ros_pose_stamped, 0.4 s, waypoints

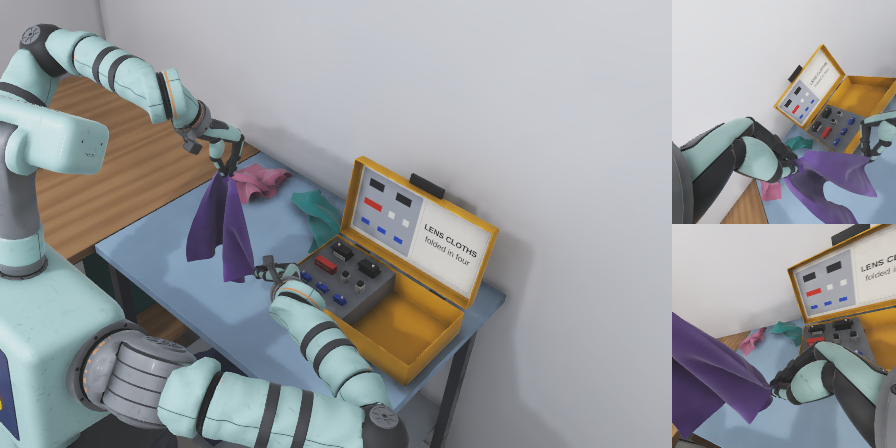R 435 -68 971, -11 91 -40, 97 1 -26, 0, tips 11 35 104, 18 39 105, 3 38 106. L 441 16 1160, 0 0 -100, -98 17 0, 0, tips 12 -33 105, 18 -42 106, 4 -40 106. Base. Camera -219 -754 1910, 60 47 -65, 65 -76 6
right_pose: {position: {x: 0.4353, y: -0.0684, z: 0.9708}, orientation: {x: -0.639, y: -0.542, z: -0.299, w: 0.457}}
right_gripper: {position: 0.0000}
right_thumb: {thumb_x: 0.0113, thumb_y: 0.0352, thumb_z: 0.1043}
right_index: {index_x: 0.0177, index_y: 0.0393, index_z: 0.1045}
right_middle: {middle_x: 0.0030, middle_y: 0.0380, middle_z: 0.1057}
left_pose: {position: {x: 0.4407, y: 0.0158, z: 1.1602}, orientation: {x: -0.643, y: 0.766, z: -0.001, w: 0.000}}
left_gripper: {position: 0.0000}
left_thumb: {thumb_x: 0.0123, thumb_y: -0.0326, thumb_z: 0.1046}
left_index: {index_x: 0.0181, index_y: -0.0425, index_z: 0.1056}
left_middle: {middle_x: 0.0041, middle_y: -0.0402, middle_z: 0.1056}
base: {forward: 0.0000, left: 0.0000, turn_left: 0.000}

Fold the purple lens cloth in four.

right_pose: {position: {x: 0.4351, y: -0.0683, z: 0.9708}, orientation: {x: -0.639, y: -0.542, z: -0.299, w: 0.457}}
right_gripper: {position: 0.0003}
right_thumb: {thumb_x: 0.0159, thumb_y: 0.0622, thumb_z: 0.0898}
right_index: {index_x: 0.0153, index_y: 0.0215, index_z: 0.0946}
right_middle: {middle_x: 0.0047, middle_y: 0.0288, middle_z: 0.1000}
left_pose: {position: {x: 0.4405, y: 0.0159, z: 1.1605}, orientation: {x: -0.643, y: 0.766, z: -0.001, w: 0.000}}
left_thumb: {thumb_x: 0.0164, thumb_y: -0.0602, thumb_z: 0.0910}
left_index: {index_x: 0.0159, index_y: -0.0229, index_z: 0.0957}
left_middle: {middle_x: 0.0042, middle_y: -0.0299, middle_z: 0.0995}
base: {forward: 0.0000, left: 0.0001, turn_left: 0.000}
